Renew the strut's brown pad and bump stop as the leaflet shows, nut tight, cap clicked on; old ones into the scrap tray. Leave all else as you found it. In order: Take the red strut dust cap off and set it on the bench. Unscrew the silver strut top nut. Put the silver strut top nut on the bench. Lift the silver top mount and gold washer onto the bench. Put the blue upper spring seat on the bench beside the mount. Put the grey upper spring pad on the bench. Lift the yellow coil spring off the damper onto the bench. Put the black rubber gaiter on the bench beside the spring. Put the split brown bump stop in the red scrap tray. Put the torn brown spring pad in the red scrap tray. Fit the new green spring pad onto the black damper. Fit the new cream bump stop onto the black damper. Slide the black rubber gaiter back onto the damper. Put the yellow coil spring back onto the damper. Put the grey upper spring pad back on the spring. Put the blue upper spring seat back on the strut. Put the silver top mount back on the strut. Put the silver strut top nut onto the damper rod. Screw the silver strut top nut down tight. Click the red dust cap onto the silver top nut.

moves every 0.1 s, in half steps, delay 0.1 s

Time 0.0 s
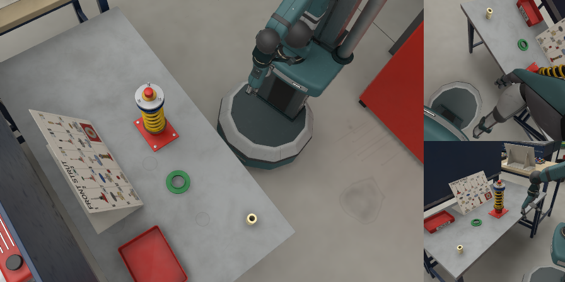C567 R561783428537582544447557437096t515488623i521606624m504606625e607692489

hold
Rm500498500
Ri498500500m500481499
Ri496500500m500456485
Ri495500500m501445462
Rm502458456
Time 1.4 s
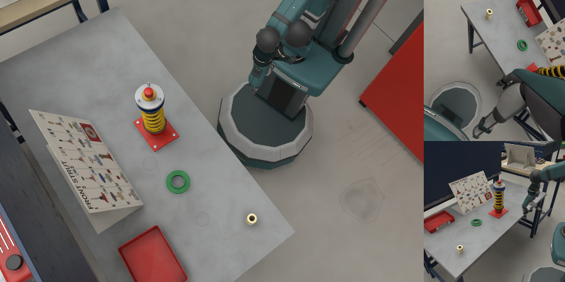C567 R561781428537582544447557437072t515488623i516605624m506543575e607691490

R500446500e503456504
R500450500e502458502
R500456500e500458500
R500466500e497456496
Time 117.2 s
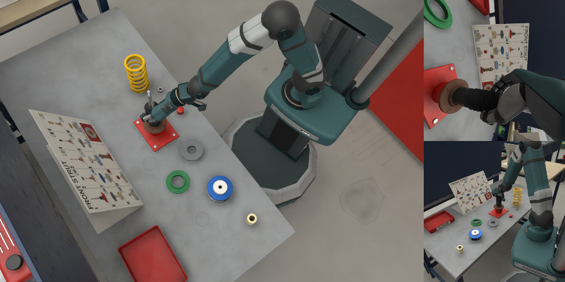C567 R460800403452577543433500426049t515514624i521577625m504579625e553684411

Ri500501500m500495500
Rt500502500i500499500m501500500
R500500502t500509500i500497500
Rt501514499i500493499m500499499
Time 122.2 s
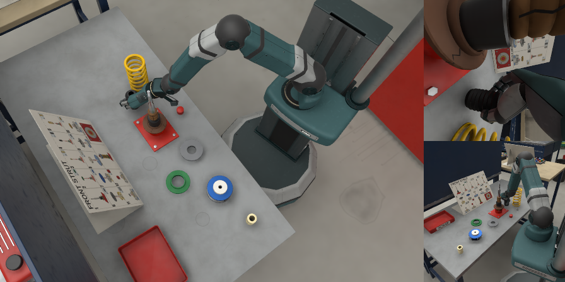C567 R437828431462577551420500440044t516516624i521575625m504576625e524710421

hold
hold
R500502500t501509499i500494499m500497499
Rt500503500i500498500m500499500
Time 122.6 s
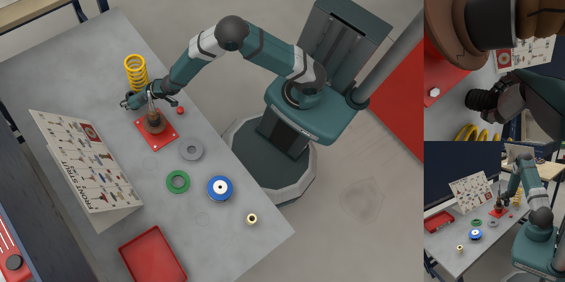C567 R436828431461577551420500440044t515516624i521575625m504576625e524710421

Rt500499500i500501500m500501500
Rt500497500i500503500m500503500
Rt500495500i500505500m500505500
Rt500489500i500513500m500512500
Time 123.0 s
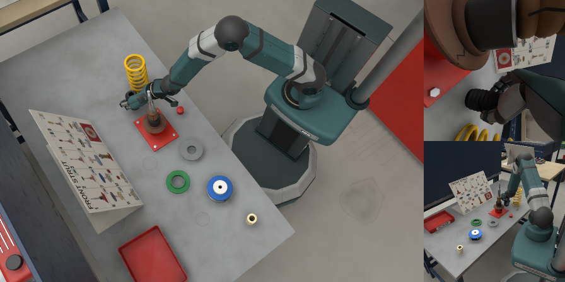C567 R436828431461577551420500440048t515514624i521577626m504577625e524710421

Rt500492500i500510500m500510500
Rm500506500
Rt500499500
hold
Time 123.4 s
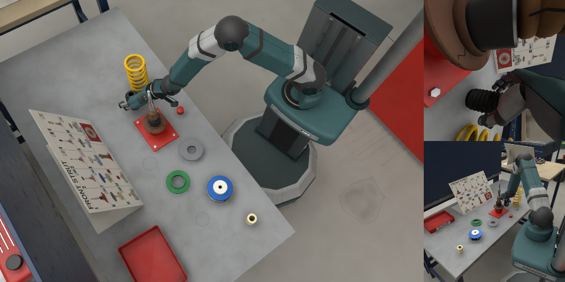C567 R436829431461577551420500440068t515505624i521588626m504588625e524710421

R500496500
R500484500t500501500
R500466500
R500434500
R502408500
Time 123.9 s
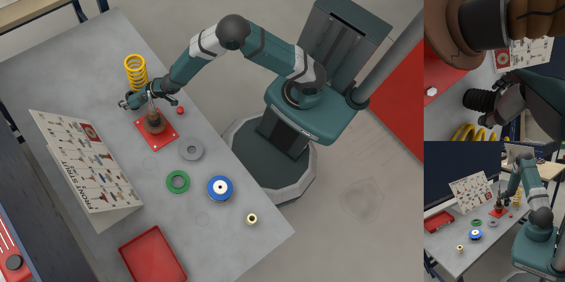C567 R436825431461577551420500440068t515505624i521588626m504588625e525708421

R504394497
R504390497
R505388495
R509388492500498500500
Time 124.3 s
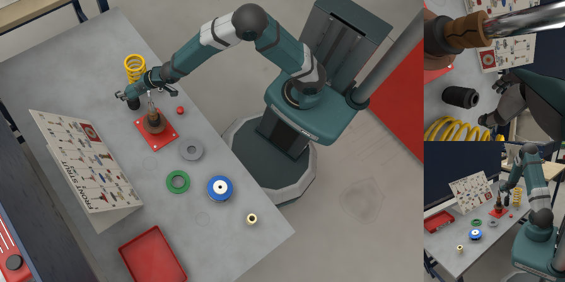C567 R437805430461577551420500440068t515505624i521588626m504588625e537696420

R513390485
R519394480500496500500t500504500i500496500m500496500
R529398472500494500500i500498500m500499500
R540406462500492498500i500497500m500497500
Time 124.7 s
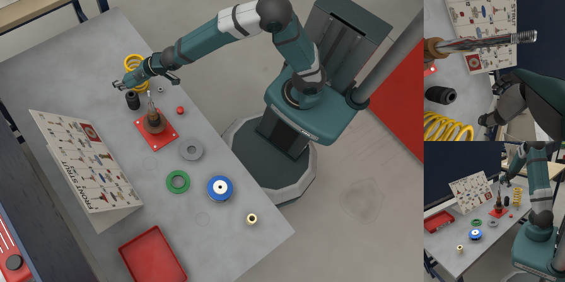C567 R440782427460576550421499438066t515506624i521587626m504587626e551685418

R551426447500490498500t500504500i500498500
R561450435500488500500t501500500i499500500m500499500
R569482426500484500500t500499500i500499500
R573510423500484498500t500499500
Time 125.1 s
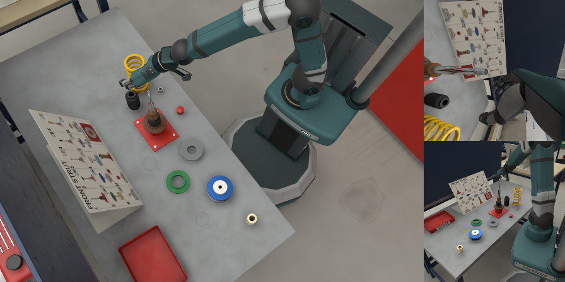C567 R450766417456576548426500433059t515510624i521585626m504585626e567678416

R569540426500484498500
R561562433500484500500
R548582444500486500500
R536596456500490498500
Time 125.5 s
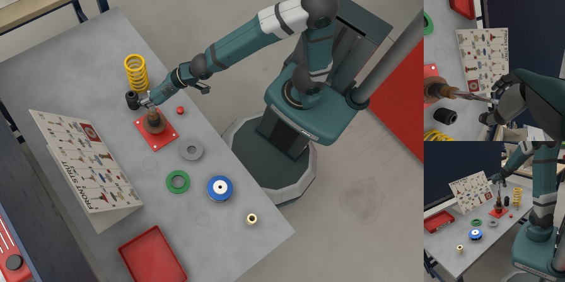C567 R463773402451576543434500425060t515509624i521584626m504585626e574676413

R523606471500494498500
R511606484
R499594496
R487574509500502500500
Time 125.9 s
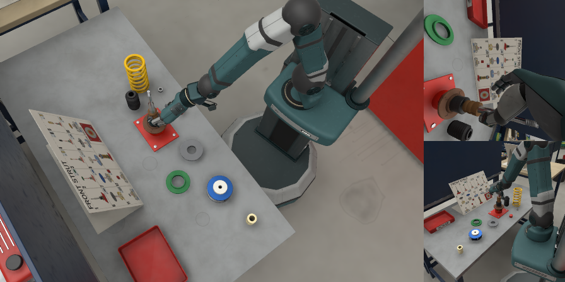C567 R468793396450577540438500422060t515509624i521584626m504585626e562680410

R472552524500506500500
R462532534500510500500
R465520531500508500500
R474510523500506502500
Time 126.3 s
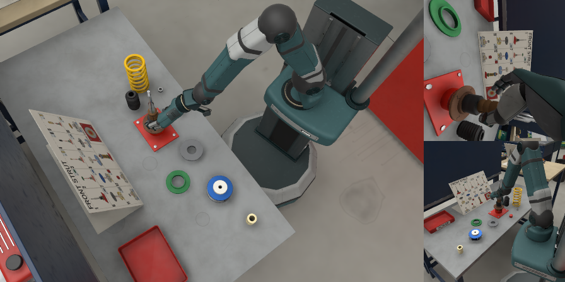C567 R464805400451577542435500424060t515509624i521584626m504585626e550686409

R486504513
R495502505500502500500
hold
hold
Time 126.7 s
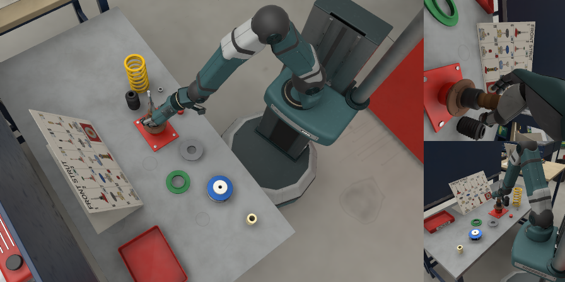C567 R460807404452576543433500426060t515509624i521584626m504585626e547688410

Rt500505500i500495500m500495500
hold
Rt500505500i500495500m500495500
Rt500504500i500495500m500495500
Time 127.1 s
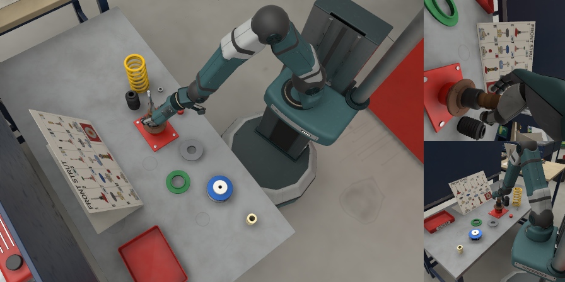C567 R460807404452577543433500426052t515513624i521580626m504581626e547688410

Rt500504500i500495500m500494500
Rt500504500i500495500m500494500
Rt500504500i500494500m500494500
Rt500504500i500494500m500494500
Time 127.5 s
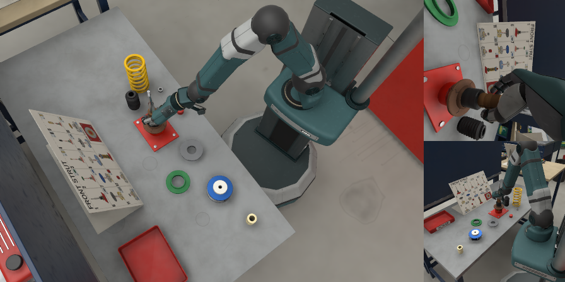C567 R460807404452577543433500426042t515517624i521574626m504574626e547688410

Rt500504500i500494500m500494500
Rt500504500i500494500m500494500
Rt500504500i500494500m500494500
Rt500505500i500497500m500494500
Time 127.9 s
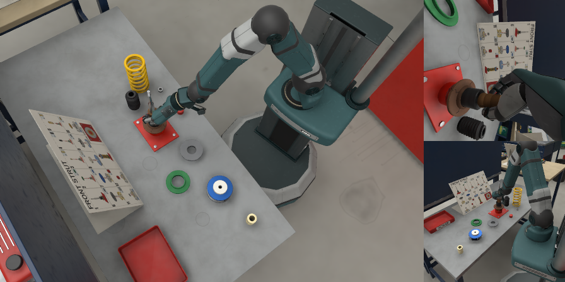C567 R460807404452577543433500426030t515521625i521567626m504567626e547688410

Rt499500500i500500499m500494500
Rt500505499i500495499m500498499
Rt501511498i499491498m500497498
Rt501513497i499490498
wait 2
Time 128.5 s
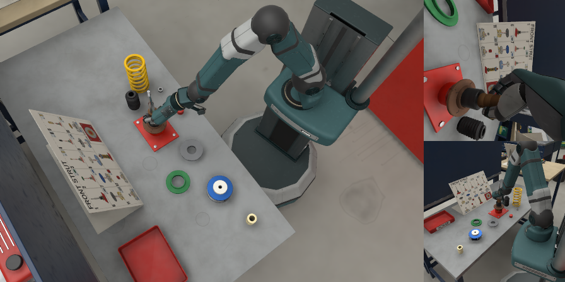C567 R460807404452577543433500426027t515523625i521566626m504564626e547688410

R500482500m500496498
R500464500
R500442500t501513497
R500428500
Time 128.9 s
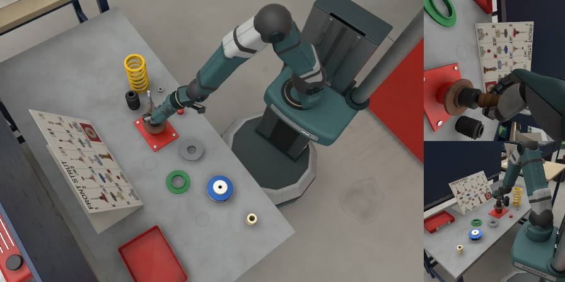C567 R460804404452577543433500426027t515523624i521566626m504564625e549686410

R500420500i500490497
R500418502
R500418500t501514497
R500418500
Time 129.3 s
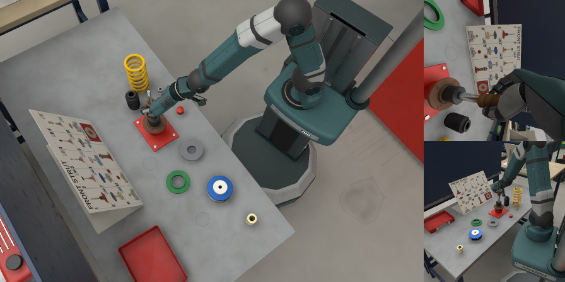C567 R460788404452577543433500426027t515523624i521565626m504564625e561680412

R500420502i499490497
R500422502t501515497
R500420500i499489497m500496499
R500420500
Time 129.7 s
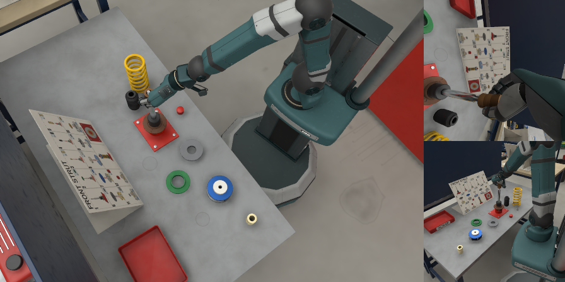C567 R460772404452577543433500426027t515523624i521565626m504564625e573676413

R498424498t501516497
R499436494500500500500t501516496m501495498
R498464478500496500500
R496492460500492500500
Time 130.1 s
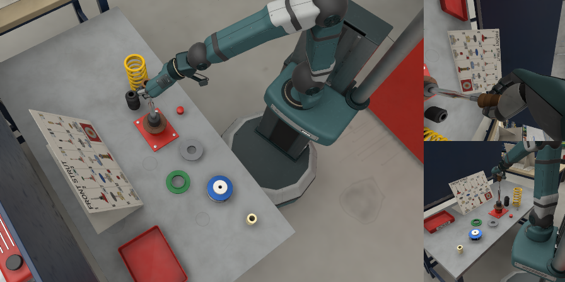C567 R460758403452577543433500426027t515523624i521565626m504564625e581674414

R496524436500486500500
R494544414500482500500
R493554401500480500500
R493556398500480500500
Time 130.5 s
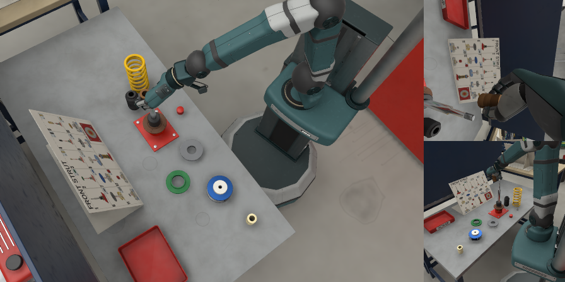C567 R459759391449577539440500420026t515523624i521565626m504564625e577675413

R494554395500480500500
R496554395498480500500
R496556395498482500500
R496556393498482500500
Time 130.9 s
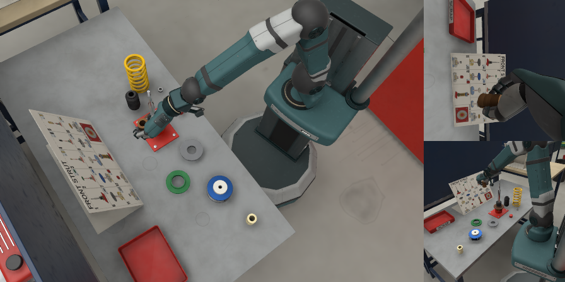C567 R457770371444577532451501413026t515523624i521565626m504564625e567678406

R496554393500482500500
R496554393500482500500
R496554395498484502500
R496556395498484502500
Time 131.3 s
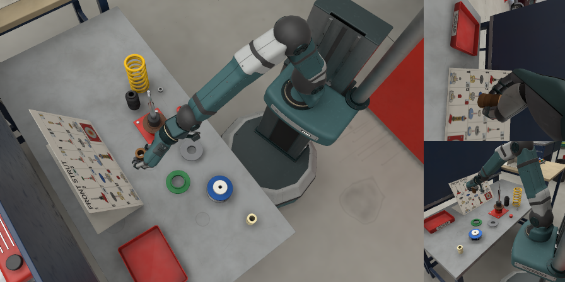C567 R456781350441577525463501407026t515523624i521565626m504564625e557684397

R494554395498484500500
R494554393500486500500
R496556393498486500500
R496556395498486500500
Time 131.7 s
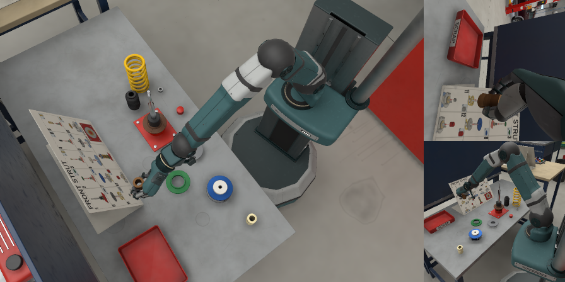C567 R454793329439577518473501404026t515523624i521565626m504564625e548694386

R496556395498486500500
R496554395500486500500
R496554395498488502500
R497554397498488502500
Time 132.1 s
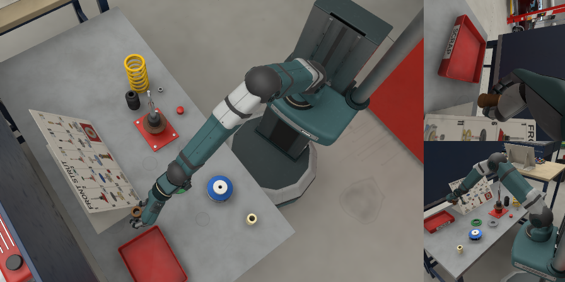C567 R452804308437577512482501402026t515523624i521565626m504564625e541707374

R496556403498490500500
R496558413500490500500
R498568437
R500576465
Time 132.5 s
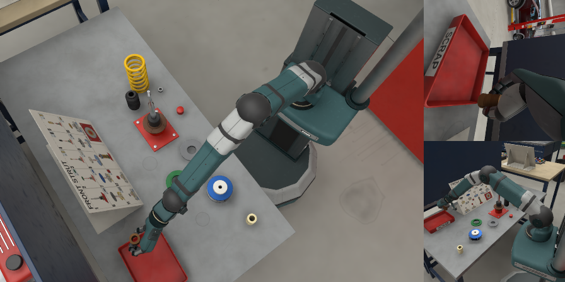C567 R451816288437577508489501401026t515523624i521565626m504564625e538723363

R501572484t502516496
R503558493
R504544497498500502500
R502534500
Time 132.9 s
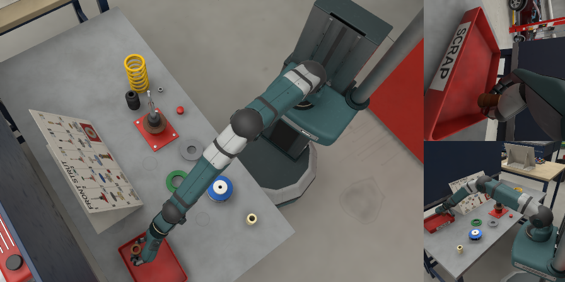C567 R450830284437577507490501400026t515523624i521565626m504564625e535735359

R500520500
R500508500
R500500500
hold
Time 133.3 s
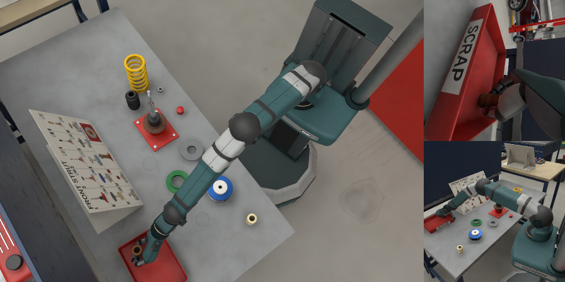C567 R451835284436577506491500400026t515523624i521565626m504564625e535739358

Rt502512498i500491498m500497499
Rt501504499i500497499m500499499
Rt500499500i500501500m500501500
Rt500497500i500503500m500503500
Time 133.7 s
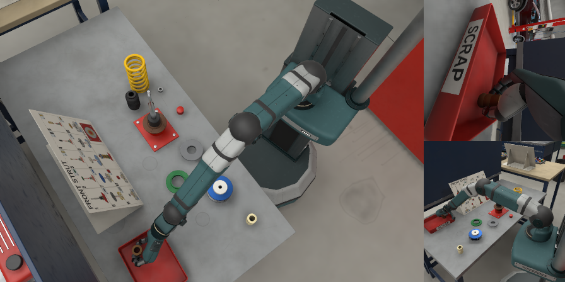C567 R451835284436577506491500400027t515523624i521565626m504564625e535739358

Rt500495500i500505500m500505500
Rt500487500i500516499m500516500
Rt500491500i500513500m500514500
Rt500496500i500508500m500509500
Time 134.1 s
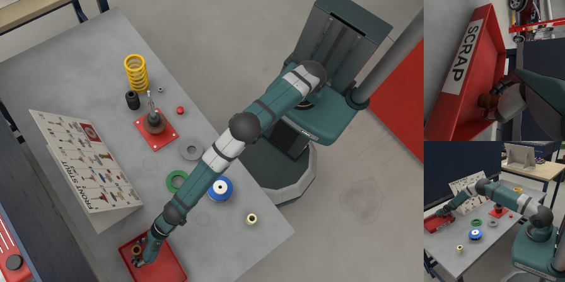C567 R451835284436577506491500400040t515517624i521572626m504571625e535739358

Rt500501500
hold
R500498500
R500484500
R500466502
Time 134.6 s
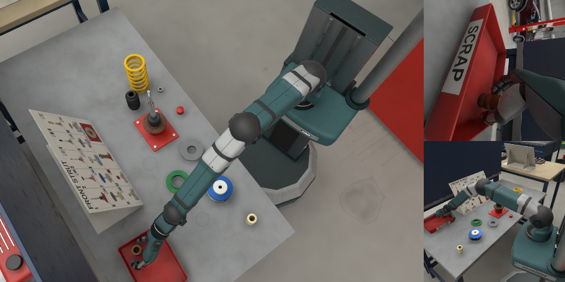C567 R451835284436577506491500400053t515513624i521581626m504580625e535739358

R501440506
R503424516500502498500t500495500i500506500m500506500
R509430535500504498500t500483500i500518500m500518500
R513450559499508496500t500476499i500521500m500525500
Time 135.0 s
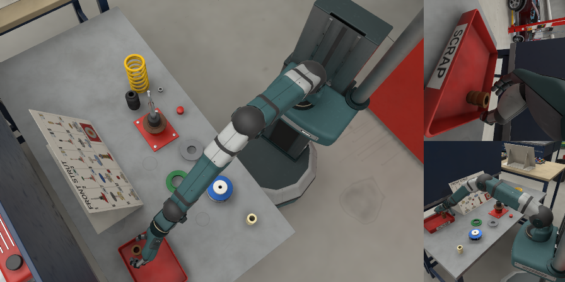C567 R451824285436577506490500401054t515512624i521582626m504581625e536730361

R516476583501510494500
R517492601501514494500t500490498i500509498
R521500610498516492500
R521502612498516492500
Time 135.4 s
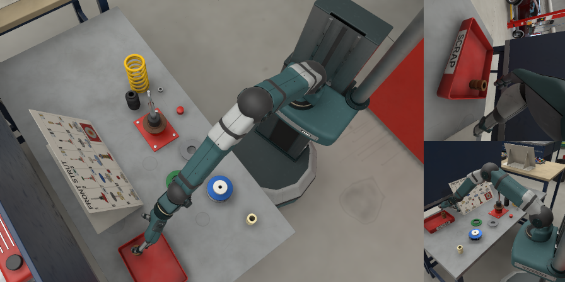C567 R455817300439579510483500401096t515489623i521603625m504606626e539716368

R521504612499516494500
R519504612499518494500
R519504612498518492500
R519504612498520492500
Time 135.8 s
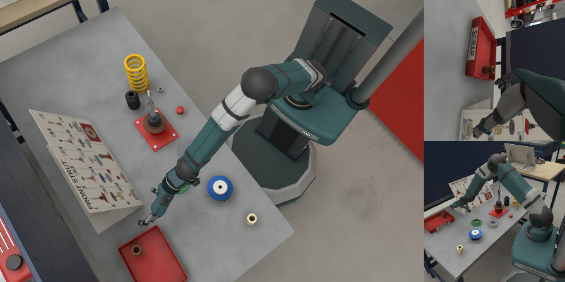C567 R460818322444581515472499404096t515488623i521606624m504606625e540706377

R519504612498520492500
R519504612498520492500
R517502613499522494500
R517502613499522494500
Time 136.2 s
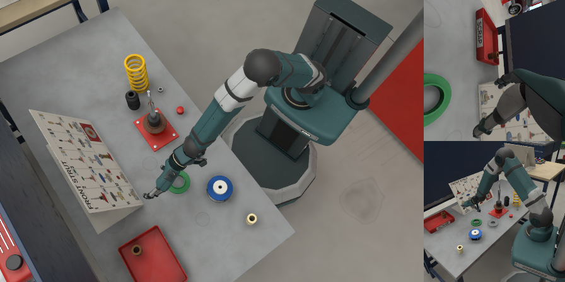C567 R465818345451584521459499409096t515488623i521606624m504606625e542699386

R519502612499524494500
R519504612499524494500
R520504614497526494500
R516504613497526494500
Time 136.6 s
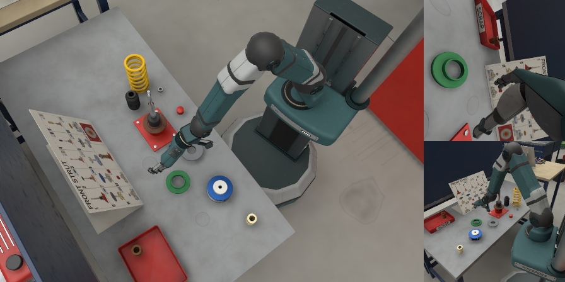C567 R470819367458586527445499417096t515488623i521606624m504606625e543694395

R502508606499526494500
R482514595499524496500
R463520582500520498500
R455522572500516500500
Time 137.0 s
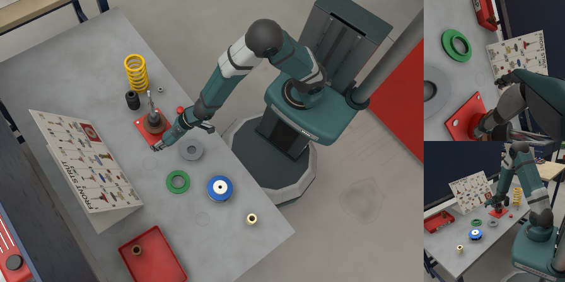C567 R471821388466588532431500428096t515488623i521606624m504606625e542692403

R460518557502512500500
R467514543500510500500
R474510534500508502500
R479510526500506502500
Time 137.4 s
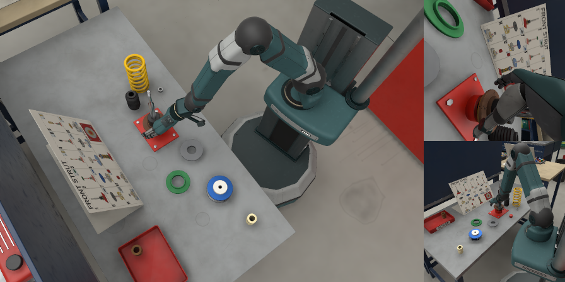C567 R463825399470588536424500435096t515488623i521606624m504606625e536696408

R487506517
hold
hold
hold
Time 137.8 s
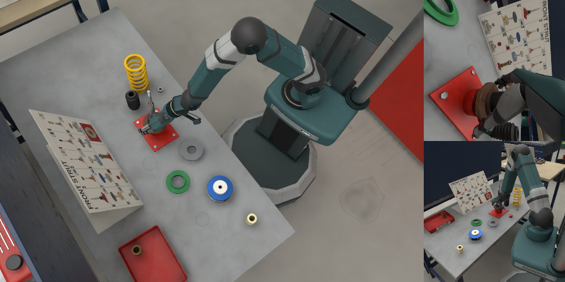C567 R460826403470588537422500437096t515488623i521606624m504606625e534698409

hold
Rt500504501i500497501m500498500
Rt500510501i500491501m500495500
hold
Rt500503501i500494500m500495500
Rt500500501i499500500m500495500
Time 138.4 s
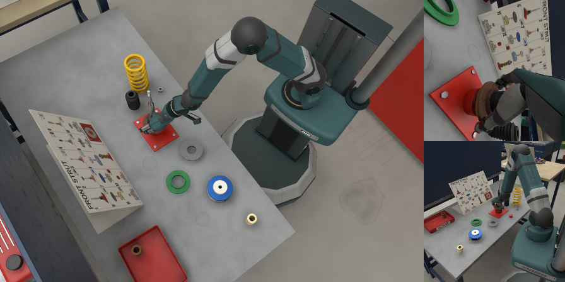C567 R460826403470588537422500437091t515494624i521598625m504602625e534698409

Rm500495500
Rm500495500
Rt500503501i500497501m500499500
Rt500510502i500493501m500498500
Rt500516502i500490501m500496500
Rt500518502i500489501m500495500
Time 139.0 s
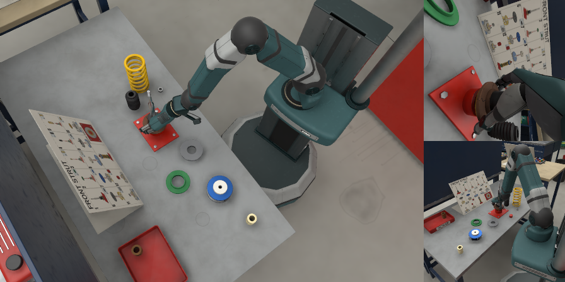C567 R460826403470588537422500437089t515493625i521597626m504598625e534698409

hold
Rm500494500
Ri499489501
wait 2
R500488500
R500470500
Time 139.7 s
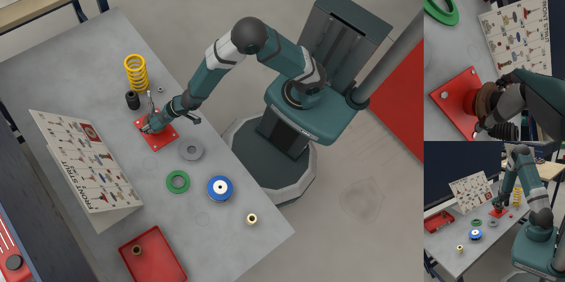C567 R460826403470588537422500437087t515495625i521596625m504597625e534698409

R500446500
R500422500
R500410500
R500406500500500498500
